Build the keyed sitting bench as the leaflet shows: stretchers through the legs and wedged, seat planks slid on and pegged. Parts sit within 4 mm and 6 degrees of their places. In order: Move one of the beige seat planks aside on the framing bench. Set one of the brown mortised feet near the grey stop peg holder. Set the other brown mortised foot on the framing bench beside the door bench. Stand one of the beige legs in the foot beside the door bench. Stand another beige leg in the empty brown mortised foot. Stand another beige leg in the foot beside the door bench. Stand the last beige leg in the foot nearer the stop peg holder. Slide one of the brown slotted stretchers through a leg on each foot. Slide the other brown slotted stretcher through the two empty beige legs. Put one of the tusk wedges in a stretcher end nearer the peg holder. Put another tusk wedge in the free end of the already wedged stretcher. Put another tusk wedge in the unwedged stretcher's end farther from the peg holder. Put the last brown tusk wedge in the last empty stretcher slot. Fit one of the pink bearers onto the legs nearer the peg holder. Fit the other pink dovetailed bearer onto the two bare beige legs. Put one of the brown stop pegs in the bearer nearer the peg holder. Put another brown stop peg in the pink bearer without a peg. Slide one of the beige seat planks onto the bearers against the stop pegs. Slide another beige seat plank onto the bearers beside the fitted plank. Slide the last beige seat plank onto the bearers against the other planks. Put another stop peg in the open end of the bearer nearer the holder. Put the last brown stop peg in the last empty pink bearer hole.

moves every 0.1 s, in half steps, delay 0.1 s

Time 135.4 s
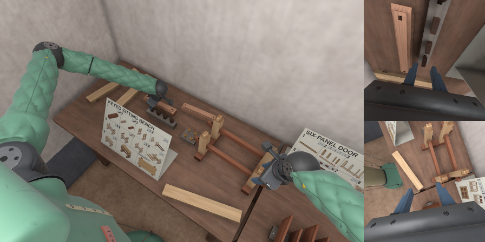C557 R561695314485596526569492572058e585585188 L447777453472594520443500418033e354663431

R524420429483506473500e497534417
R506422454484506475500e498520463 L497500499
R488426481483506477500e504504502
R479442501487504482500e508500528
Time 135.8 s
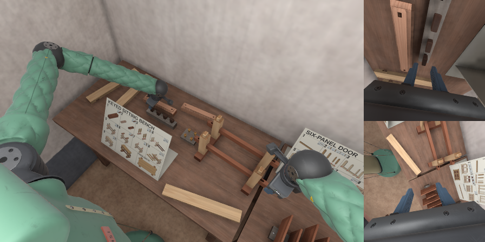C557 R562678303503599515570488570058e584589177 L446777454471593520443500418033e354663431

R482464509493502488500e510506531
R488480507496502493500e510508524
R492488503498500497500e509510518
R494494499499500498500e506506513
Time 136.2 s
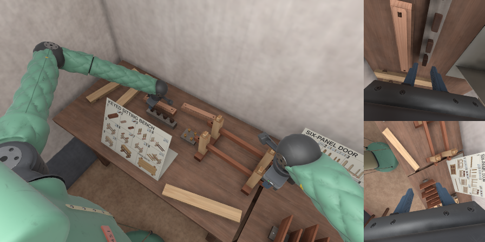C557 R560673305509599510570486570058e586590181 L447777454471594520443500418033e354663431

Re503502508
hold
R499500498
hold
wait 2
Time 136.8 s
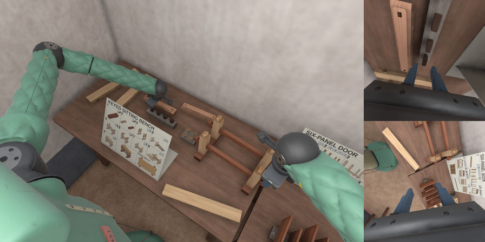C557 R560672306510599510570486570058e586591181 L447777454471594520443500418033e354663431

R499502498
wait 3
L497512499
L496524500
L496534500
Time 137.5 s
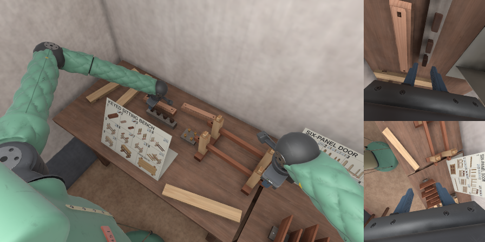C557 R560672305510599510570486570058e586591181 L446780454471593520443500418033e354664431

L496536500
L496530500
L496522500
L497516499502500499500
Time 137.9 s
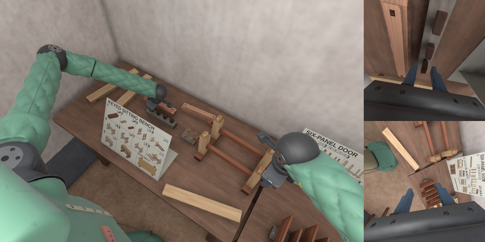C557 R560672306510599510570486570058e586591181 L445786455471593520443500418033e356667431

L497510499
hold
hold
L499500498500500500467
hold
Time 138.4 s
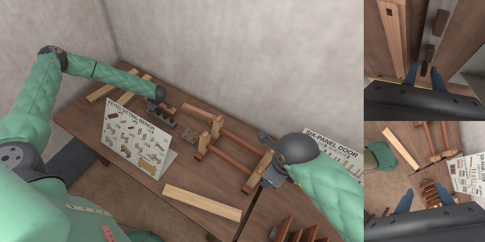C557 R560672306510599510570486570058e586591181 L445787455471593521443501418033e356668431

hold
hold
hold
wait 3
L499480498
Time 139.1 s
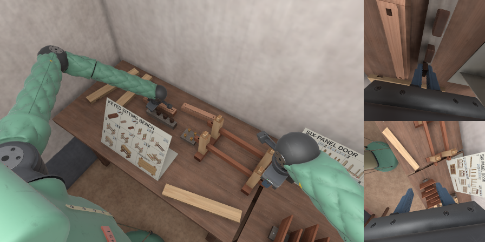C557 R560672306510599510570486570058e586591181 L445787455471593521443501418012e356668431

L499456498
L499434498500496500500e487470501
R498500497 L499422498500492500500e487466501
L499404498500482500500e484462501
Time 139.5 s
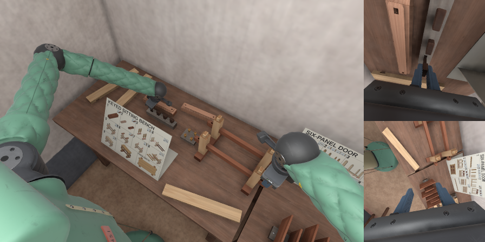C557 R559672306510599510570486570058e586590181 L445777455471594520444501417012e352662431

L500396496500472500500
L505402492500464500500
L510422489500460500500
L519442486500460500500
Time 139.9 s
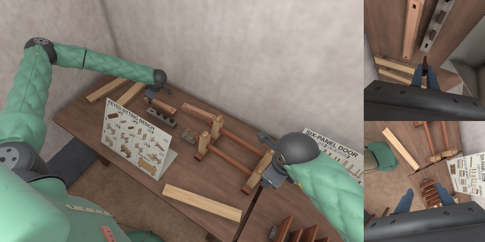C557 R559672305510599510570486570058e586591181 L446757454468594514463501407012e348656430

L527460483500462500500
L533472482500460500500e539498509
L535484480500460500500e541498510
L538492478500462500500
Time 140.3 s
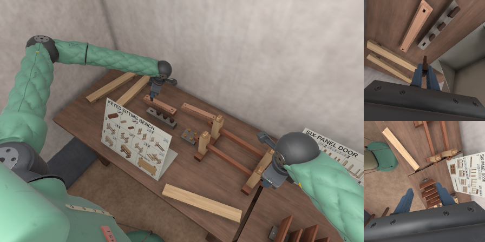C557 R560672306510599510570486570058e586590181 L452749451465594504491501400012e354655432

L540496477500462500500
L542496476500462500500
L542500476502462499500
L543500478502460499500
